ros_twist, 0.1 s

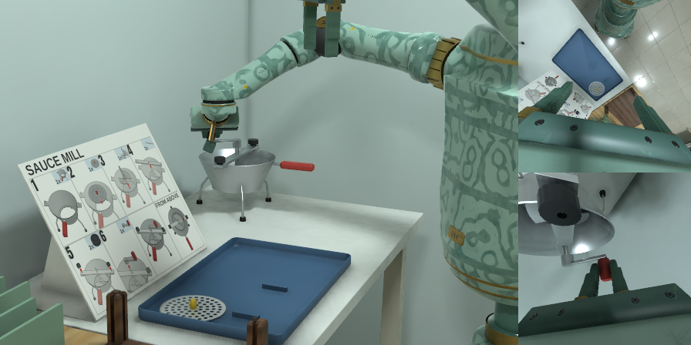R 486 -647 198, -7 -85 -53, 100 -8 -1, 20. L 410 -35 472, 0 0 -100, 0 100 0, 110. Base. Camera 841 1307 612, -23 -94 -25, -97 23 1

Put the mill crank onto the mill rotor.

right_twist: {linear: {x: -0.002, y: 0.000, z: -0.005}, angular: {x: 0.00, y: 0.00, z: 0.00}}
right_gripper: {position: 0.055}
left_twist: {linear: {x: 0.000, y: 0.000, z: 0.000}, angular: {x: 0.00, y: 0.00, z: 0.00}}
left_gripper: {position: 0.110}
cmd_vel: {linear: {x: 0.000, y: 0.000}, angular: {z: 0.00}}
